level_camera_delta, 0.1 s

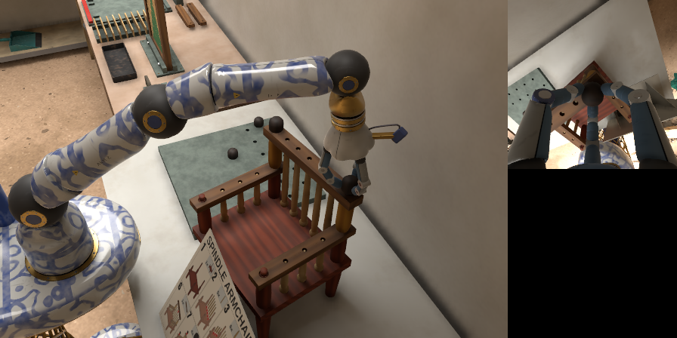R 187 662 674, 15 99 0, -60 9 -80, 29, tips 0 -22 146, 19 12 146, -19 12 146. Base. Camera 1064, 0 68 73, 100 1 0

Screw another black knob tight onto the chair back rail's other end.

R500500501508553500486t500502499i497499499m503498499 B500500500
